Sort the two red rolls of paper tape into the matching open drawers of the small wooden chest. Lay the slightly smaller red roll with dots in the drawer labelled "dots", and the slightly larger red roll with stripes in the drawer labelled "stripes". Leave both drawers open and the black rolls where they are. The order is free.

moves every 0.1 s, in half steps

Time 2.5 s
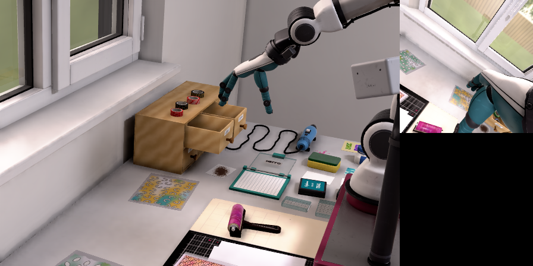C520 R535623634500600500406500533096t515488623i521606624m504606625r487607622e649533614

R501498498
Rm500498500
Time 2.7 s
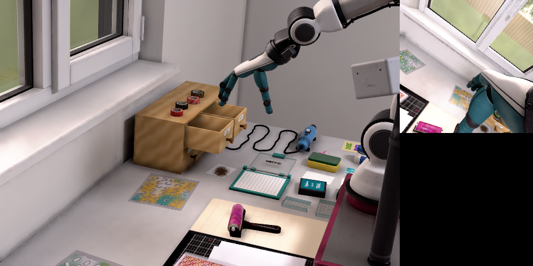C520 R535623634500600500406500533096t515488623i521606624m504606625r487607622e649533615

Ri498500500m500481499r500489501
Ri496500500m500456485r500458494
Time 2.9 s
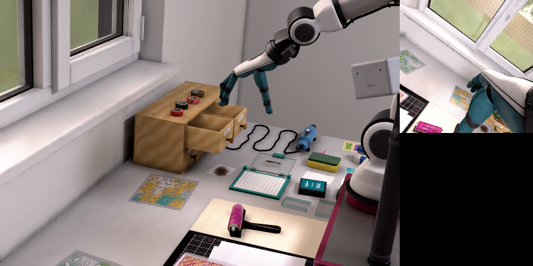C520 R535623634500600500406500533096t515488623i521606624m504601625r487604622e649533615

Ri495500500m502445462r502437467
Rm502459456r503449447
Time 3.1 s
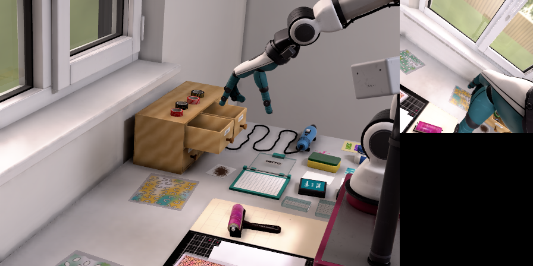C520 R535623634500600500406500533076t515488623i517605624m505553599r488550603e649533615

Ri498500500m502482469r502478457
Rr501496479
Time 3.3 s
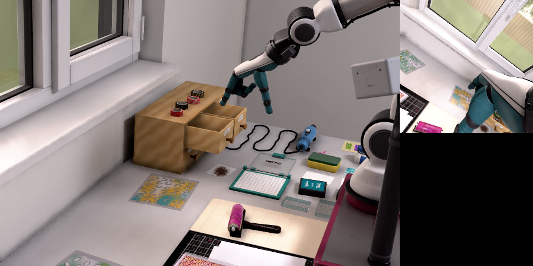C520 R535623634500600500406500533071t515488623i516604624m506544581r490540574e649533615

Rm500499494r500499493
Rt500501500i500499500m500500495r500500495
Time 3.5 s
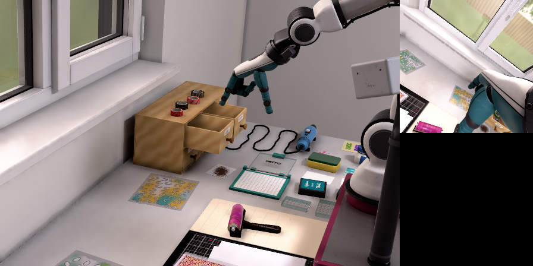C520 R535623634500600500406500533072t515488623i516605624m506543578r490539570e649533615

R500496504500502500500t500512501i500489501
R496498513499508502500t500514501i500488501
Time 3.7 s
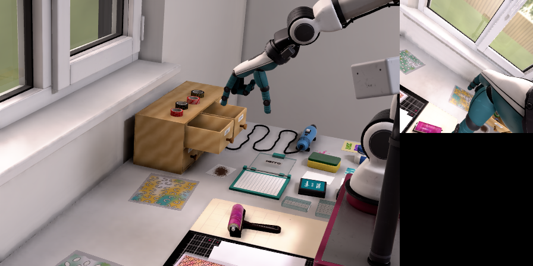C520 R535623635500600500406500534061t515495624i516598625m506544574r490540566e649533615

R489498532499516502500t500515501i500485501
R478500554499526502500t500513500i500486500
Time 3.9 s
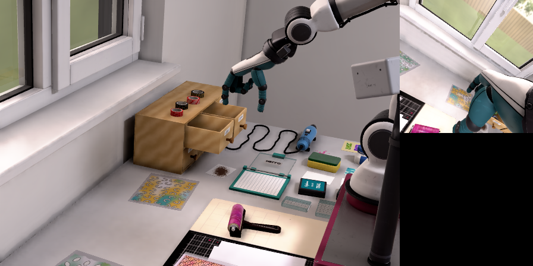C520 R533623639500600499409500541048t515503624i516590625m506543574r490540566e647533614

R472502573500532504500i500493500
R470504585499538506500t500511500i500490500m500500499r500500499
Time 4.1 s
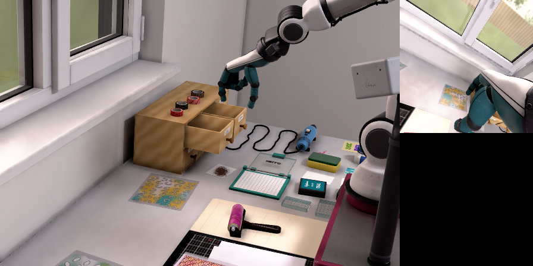C520 R530624648498600499414499552039t515510624i516584625m506543574r490540566e641532613

R474506587499540506500t500505500i500496500m500500501r501500500
R473508589500542504500t500508500i500491500m500500499r500500499
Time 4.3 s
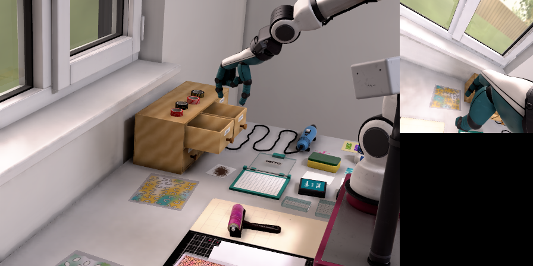C520 R527625657496600498423498563032t515514624i516579625m506543574r490540566e635531613

R473510589500542504500t501521496i501479496m500500497r500500497
R472510591500542504500t500504500i500494500m500500499r499500500
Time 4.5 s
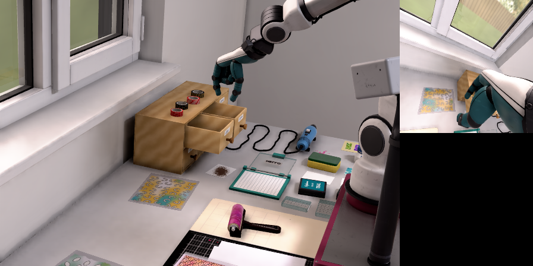C520 R524626664495600499431497572022t515521624i516572625m506544573r490540565e627531615

R475510590499540506500t499494501i499508501m500500502r500500501
R475512590499540506500t499487502i499514502m500500502r500500502
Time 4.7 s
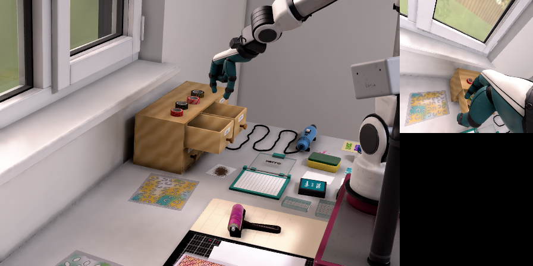C520 R521628676492600499445497583026t515519624i515575626m506543574r490540565e621530621

R474514587500540504500m500500501
R472516586500540504500
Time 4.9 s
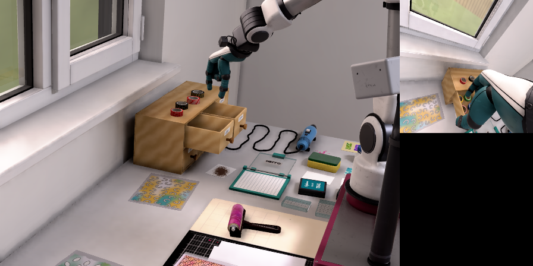C520 R518630685491600499457497590032t515515625i515579626m506543574r490540566e616530632

R469518587499542506500
R468520585499542506500
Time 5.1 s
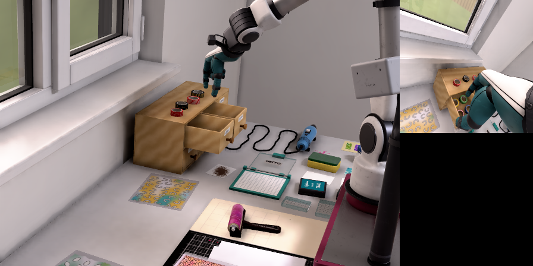C520 R514632694489599500471497596033t515514625i515580626m506543574r490540566e612531646

R467524582498540504500
R465526581498540504500
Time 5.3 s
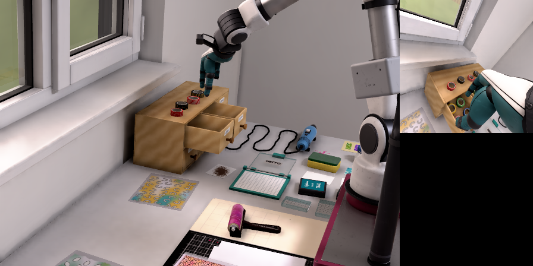C520 R511635703488599501485498599033t515514625i515580626m506543574r490540566e607535658

R461530577500540504500
R457532575500542504500
